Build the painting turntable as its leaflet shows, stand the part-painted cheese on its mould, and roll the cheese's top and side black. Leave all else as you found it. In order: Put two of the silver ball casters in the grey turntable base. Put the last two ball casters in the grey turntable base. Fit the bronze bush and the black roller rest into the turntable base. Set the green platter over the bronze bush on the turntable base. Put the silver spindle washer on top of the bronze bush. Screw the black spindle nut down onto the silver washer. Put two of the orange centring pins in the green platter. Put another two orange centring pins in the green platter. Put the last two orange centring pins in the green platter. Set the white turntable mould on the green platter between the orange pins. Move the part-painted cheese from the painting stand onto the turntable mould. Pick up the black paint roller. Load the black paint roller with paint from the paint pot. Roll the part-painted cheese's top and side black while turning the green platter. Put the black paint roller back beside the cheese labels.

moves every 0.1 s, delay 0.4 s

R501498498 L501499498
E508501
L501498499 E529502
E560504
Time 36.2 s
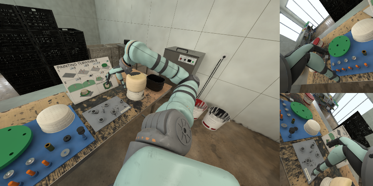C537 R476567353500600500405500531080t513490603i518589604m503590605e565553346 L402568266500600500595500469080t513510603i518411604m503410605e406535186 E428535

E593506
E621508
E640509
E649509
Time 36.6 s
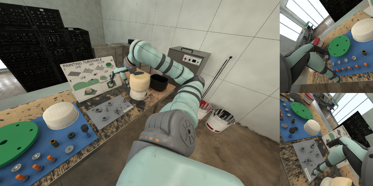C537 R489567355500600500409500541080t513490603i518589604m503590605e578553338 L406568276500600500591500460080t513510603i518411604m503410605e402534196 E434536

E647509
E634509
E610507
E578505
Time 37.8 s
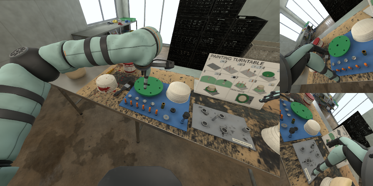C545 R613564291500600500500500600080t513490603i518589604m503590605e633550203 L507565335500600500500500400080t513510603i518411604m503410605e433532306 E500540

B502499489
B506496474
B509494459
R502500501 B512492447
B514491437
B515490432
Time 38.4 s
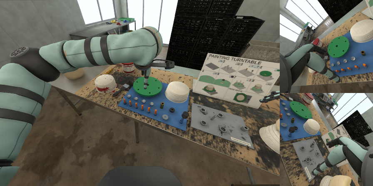C545 R613564291500600500500500600080t513490603i518589604m503590605e634550205 L507565335500600500500500400080t513510603i518411604m503410605e432532306 E500540

B515490432
B514491435
B512492442
B510493454
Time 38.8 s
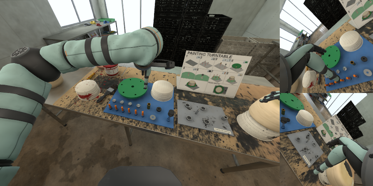C545 R613565291500600500500500600080t513490603i518589604m503590605e633550203 L507565335500600500500500400080t513510603i518411604m503410605e433532306 E500540

B507495468
B503498484
hold
hold
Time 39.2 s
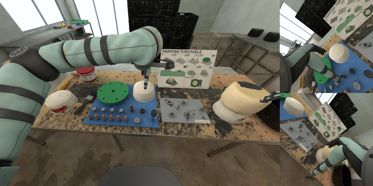C545 R613564291500600500500500600080t513490603i518589604m503590605e633550203 L507565335500600500500500400080t513510603i518411604m503410605e432532306 E500540

hold
hold
hold
hold
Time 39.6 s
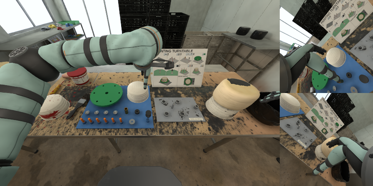C545 R613564291500600500500500600080t513490603i518589604m503590605e633550203 L507565335500600500500500400080t513510603i518411604m503410605e432532306 E500540

hold
hold
R498499499 L498500499e500495499
R499506500e499504501 L499507499e498482496
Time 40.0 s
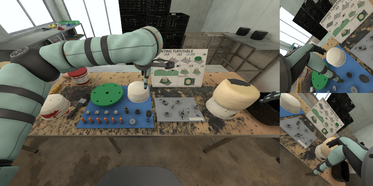C545 R613564291500600500500500600080t513490603i518589604m503590605e633550203 L507565335500600500500500400080t513510603i518411604m503410605e433532306 E500540

R499514500e499512500 L499515500e500477492
R499518499e498517500 L499517500e501481492
R499515499500500500500e498516500 L499514499e502485492
R499507498 L499506498e503484491
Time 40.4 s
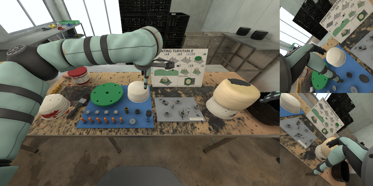C545 R613564291500600500500500600080t513490603i518589604m503590605e633549203 L507566334500600500500500400080t513510603i518411604m503410605e432527305 E500540

L498498498e503485492
Le502492496
hold
hold
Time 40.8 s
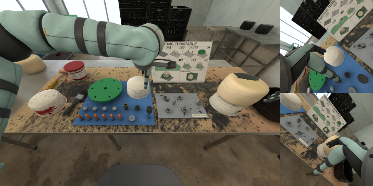C547 R613563287500600499500501600080t513490603i518589604m503590605e632548198 L507564331500600500500500400080t513510603i518411604m503410605e433511297 E500540

hold
hold
Li501500500
R499498498 Lm501500500
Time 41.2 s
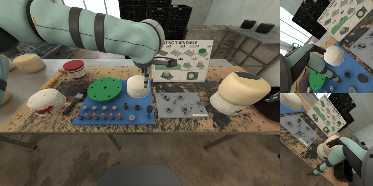C547 R613563287500600500500500600080t513490603i518589604m503590605e632548199 L507564331500600500500500400080t513510603i518411604m503410605e433509297 E500540

Li502500500m502500500
hold
hold
hold
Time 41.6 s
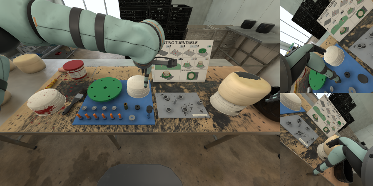C547 R613563287500600499500501600080t513490603i518589604m503590605e632548198 L507564331500600500500500400080t513510603i518411604m504410605e433509296 E500540

hold
hold
hold
Ri501500500
Rm501500500
Ri502500500m502500500
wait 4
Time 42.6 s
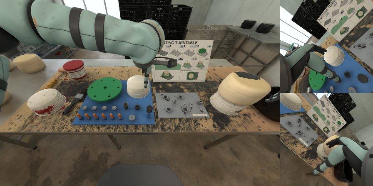C547 R613563287500600499500501600080t513490603i520589604m505590605e632548199 L507564331500600500500500400080t513510603i520411604m505410605e433509296 E500540

hold
L480498498500506500500t500495501i500508501m500506500
L459500497500513500500t500489501i500514501m500511500
L446508497500517500500t500488501i500514501m500512500
L441517497500518500500t500487500i500511500m500512500
L445529497499517500500t500489500i500511500m500512500
L452539497499515500500t500488500i500509500m500512500
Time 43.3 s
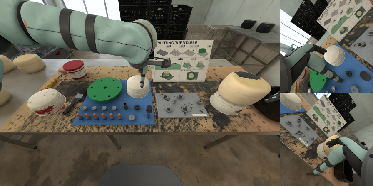C547 R613563287500600499500501600080t513490603i520589604m505590605e631548199 L501564330500600500493500400080t513508604i520416605m505413605e428510296 E500540

L456544497500514500500t500495500i500502500m500503500
L456545497500514500500t501485498i500506499m500506499
L454544497500515500500t500498500i500502500m500503500
L452542497500515500500t500493499i500506499m500506499
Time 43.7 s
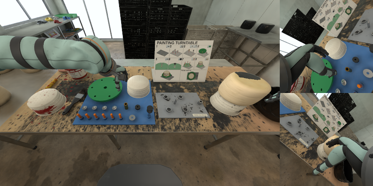C547 R614563287500600499500501600080t513490603i520589604m505590605e633548198 L476576329500600500465500406047t513491605i520433606m505430605e396526287 E500540

L449534497500516500500t499503500i500499500m500501500
L447524498499517500500
L452516498500516500500
L462511498501514500500
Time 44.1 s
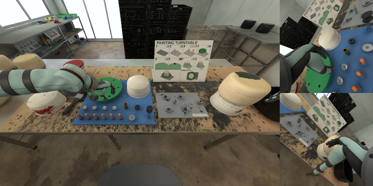C547 R614563287500600499500501600080t513490603i520589604m505590605e632548198 L459594329500600500448500415035t513483604i520436605m505435605e383536277 E500540

L476512499500508501500
L489513499500503501500
L496508499
L499502499
